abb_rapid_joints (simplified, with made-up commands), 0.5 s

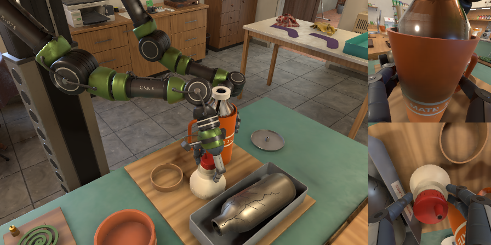R joints -28 33 57 -34 -68 -119, 658 24 950, 0 0 -100, -90 43 0, 65, tips 0 -41 145, 12 40 147, -12 41 147. L joints 19 20 57 75 -112 -12, 607 155 1003, 55 -81 -19, -83 -56 0, 96, tips 0 55 145, 12 -58 146, -12 -58 146. Torso joints 764. Base. Camera 936 -453 1520, -49 64 -59, 80 60 -1
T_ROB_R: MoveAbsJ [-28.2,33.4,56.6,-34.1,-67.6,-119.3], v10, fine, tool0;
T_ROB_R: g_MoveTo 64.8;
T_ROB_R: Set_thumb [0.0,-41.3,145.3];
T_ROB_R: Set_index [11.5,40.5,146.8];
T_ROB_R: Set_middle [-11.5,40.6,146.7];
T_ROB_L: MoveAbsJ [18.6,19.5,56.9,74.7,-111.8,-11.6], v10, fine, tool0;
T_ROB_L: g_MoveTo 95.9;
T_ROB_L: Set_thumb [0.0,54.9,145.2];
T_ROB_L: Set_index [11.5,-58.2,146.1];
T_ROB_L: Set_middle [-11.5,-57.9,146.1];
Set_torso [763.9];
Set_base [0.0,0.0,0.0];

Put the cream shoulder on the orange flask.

T_ROB_R: MoveAbsJ [-28.2,33.3,56.7,-34.1,-67.6,-119.3], v10, fine, tool0;
T_ROB_R: g_MoveTo 41.6;
T_ROB_R: Set_thumb [0.0,-15.0,140.0];
T_ROB_R: Set_index [11.5,20.7,143.8];
T_ROB_R: Set_middle [-11.5,20.8,143.8];
T_ROB_L: g_MoveTo 80.9;
T_ROB_L: Set_thumb [0.0,27.9,143.7];
T_ROB_L: Set_index [11.5,-34.2,146.7];
T_ROB_L: Set_middle [-11.5,-34.0,146.6];
Set_base [0.2,0.0,0.0];
